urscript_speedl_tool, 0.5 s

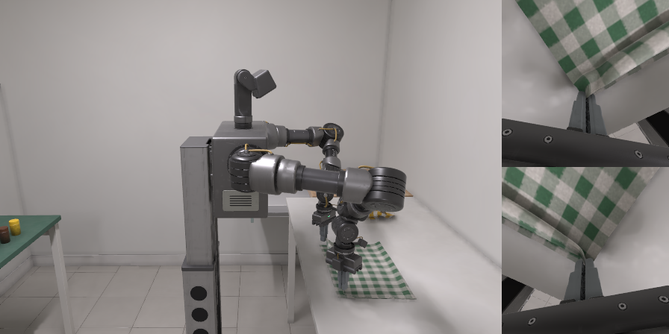R 304 726 1135, 3 100 1, 69 -1 -72, 3. L 307 730 1503, 2 100 -2, -72 1 -70, 2. Base. Camera 1609, 0 26 96, 100 1 0

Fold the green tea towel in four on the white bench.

speedl(in_tool([-0.011, -0.006, 0.022, -0.16, 0.46, 0.05]), a=5) # right
rq_move(242) # right
speedl(in_tool([-0.015, 0.010, 0.017, 0.15, 0.44, -0.07]), a=5) # left
rq_move(247) # left
set_base([0.000, 0.000, 0.000])
